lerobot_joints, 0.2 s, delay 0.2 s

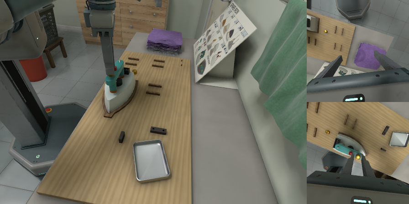R joints -33 106 56 126 113 -99 -123, 407 -418 169, 0 0 -100, -15 -99 0, 30. L joints 119 5 -99 62 -62 98 -124, 660 -14 263, 0 0 -100, 0 100 0, 128. Torso joints 540. Base. Camera 394 -882 448, 24 69 -68, 96 -28 6
{"right_j1.pos": -33.3, "right_j2.pos": 105.8, "right_j3.pos": 55.7, "right_j4.pos": 125.7, "right_j5.pos": 113.1, "right_j6.pos": -99.2, "right_j7.pos": -122.6, "right_grip.pos": 23, "left_j1.pos": 119.1, "left_j2.pos": 5.2, "left_j3.pos": -99.3, "left_j4.pos": 61.6, "left_j5.pos": -61.5, "left_j6.pos": 98.3, "left_j7.pos": -123.9, "left_grip.pos": 100, "t1.pos": 540.0, "forward.pos": 0.0, "left.pos": 0.0, "turn_left.pos": 0.0}

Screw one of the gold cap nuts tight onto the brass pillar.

{"right_j1.pos": -36.8, "right_j2.pos": 104.6, "right_j3.pos": 58.4, "right_j4.pos": 126.8, "right_j5.pos": 111.5, "right_j6.pos": -99.1, "right_j7.pos": -150.2, "right_grip.pos": 23, "left_j1.pos": 119.1, "left_j2.pos": 5.3, "left_j3.pos": -99.3, "left_j4.pos": 61.7, "left_j5.pos": -61.5, "left_j6.pos": 98.2, "left_j7.pos": -123.9, "left_grip.pos": 100, "t1.pos": 540.3, "forward.pos": 0.0, "left.pos": 0.1, "turn_left.pos": 0.0}
